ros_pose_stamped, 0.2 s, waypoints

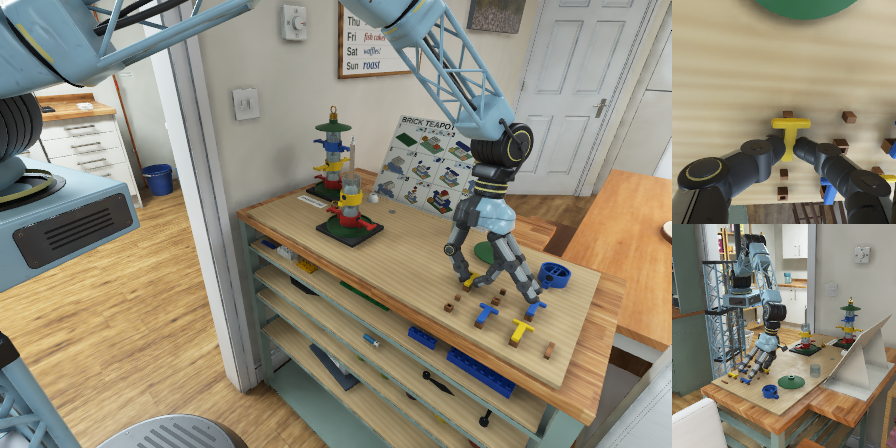R 530 -628 42, -22 -1 -98, -30 -95 8, 6, tips 0 -11 175, 30 119 162, 0 19 178, -30 125 157. Camera -103 -609 471, 79 38 -48, 44 -90 1
pose: {position: {x: 0.5304, y: -0.6282, z: 0.0422}, orientation: {x: 0.981, y: -0.156, z: -0.109, w: 0.024}}
gripper: {position: 0.0060}
thumb: {thumb_x: 0.0000, thumb_y: -0.0107, thumb_z: 0.1753}
index: {index_x: 0.0303, index_y: 0.1187, index_z: 0.1622}
middle: {middle_x: 0.0000, middle_y: 0.0186, middle_z: 0.1778}
ring: {ring_x: -0.0303, ring_y: 0.1248, ring_z: 0.1569}

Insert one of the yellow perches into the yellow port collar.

pose: {position: {x: 0.5310, y: -0.6279, z: 0.0519}, orientation: {x: 0.981, y: -0.156, z: -0.109, w: 0.025}}
gripper: {position: 0.0000}
thumb: {thumb_x: 0.0000, thumb_y: 0.0052, thumb_z: 0.1680}
index: {index_x: 0.0303, index_y: 0.1243, index_z: 0.1566}
middle: {middle_x: 0.0000, middle_y: 0.0013, middle_z: 0.1708}
ring: {ring_x: -0.0303, ring_y: 0.1246, ring_z: 0.1571}
